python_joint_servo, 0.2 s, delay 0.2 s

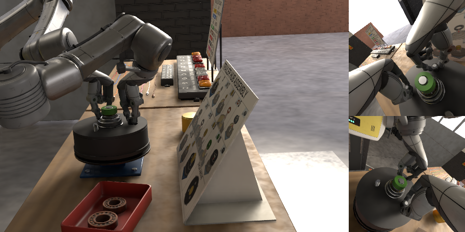R joints 89 33 -58 72 122 -89 -62, 651 6 136, 0 -1 -100, -55 84 0, 5, tips 16 35 134, 17 65 135, 7 47 77, -10 44 68. L joints 120 39 -99 119 96 -95 152, 565 55 137, 0 0 -100, -57 -82 0, 4, tips 16 -37 134, 17 -66 135, 7 -47 77, -11 -43 68. Torso joints 545. Base. Camera 789 -1104 487, -2 95 -30, 100 1 -4
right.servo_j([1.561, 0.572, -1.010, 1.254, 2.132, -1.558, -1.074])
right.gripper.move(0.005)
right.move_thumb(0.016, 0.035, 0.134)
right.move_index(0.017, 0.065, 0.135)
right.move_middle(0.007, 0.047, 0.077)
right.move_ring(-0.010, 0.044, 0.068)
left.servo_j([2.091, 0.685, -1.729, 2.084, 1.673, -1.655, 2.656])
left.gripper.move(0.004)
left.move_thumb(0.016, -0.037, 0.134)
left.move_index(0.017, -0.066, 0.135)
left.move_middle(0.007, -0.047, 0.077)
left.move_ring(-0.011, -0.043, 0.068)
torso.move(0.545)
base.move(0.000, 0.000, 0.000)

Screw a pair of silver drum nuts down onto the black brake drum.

right.servo_j([1.572, 0.783, -1.157, 1.635, 1.944, -1.091, -0.379])
right.gripper.move(0.000)
right.move_thumb(0.018, 0.061, 0.125)
right.move_index(0.021, 0.044, 0.127)
right.move_middle(0.007, 0.047, 0.072)
right.move_ring(-0.010, 0.044, 0.063)
left.servo_j([2.035, 0.859, -1.733, 2.288, 1.308, -1.434, 2.203])
left.gripper.move(0.000)
left.move_thumb(0.018, -0.058, 0.125)
left.move_index(0.022, -0.041, 0.126)
left.move_middle(0.007, -0.047, 0.072)
left.move_ring(-0.011, -0.045, 0.063)
torso.move(0.544)
base.move(0.000, 0.000, -0.001)
